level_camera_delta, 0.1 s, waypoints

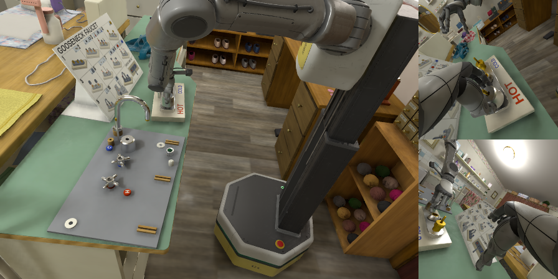R -132 448 1217, -40 79 -47, -52 -62 -59, 104, tips 9 -10 133, 25 112 135, 6 113 135, -11 113 131. L -96 555 872, 0 100 -1, 10 -1 -100, 39, tips 14 -23 134, 26 -78 135, 7 -78 135, -11 -47 60. Base. Camera 1479, 8 66 75, 99 -12 0

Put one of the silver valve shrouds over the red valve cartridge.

R500500500t500500500i500500500m500500500r500500500 L500505500500500500486t500486497i499506499m500507498r500500500 B500500500
